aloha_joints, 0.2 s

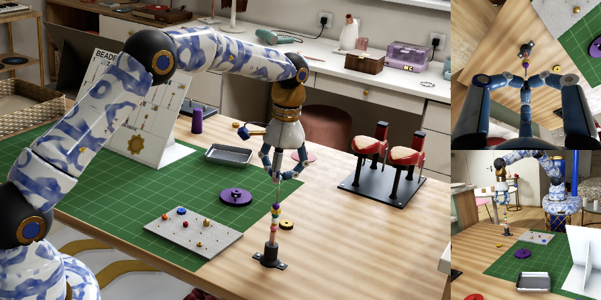R joints 30 41 -8 66 6 73 -39, 528 -328 220, 1 -1 -100, 100 1 1, 8, tips 0 -12 131, 11 6 131, -11 6 131. Torso joints 541. Camera -620 -546 815, 87 26 -42, 32 -95 7
[0.529, 0.721, -0.146, 1.149, 0.100, 1.267, -0.676, 0.06, 0.000, -0.012, 0.131, 0.011, 0.006, 0.131, -0.011, 0.006, 0.131, 0.541]

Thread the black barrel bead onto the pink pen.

[0.530, 0.727, -0.145, 1.167, 0.100, 1.243, -0.678, 0.00, 0.000, -0.007, 0.128, 0.002, 0.002, 0.125, -0.002, 0.002, 0.125, 0.541]
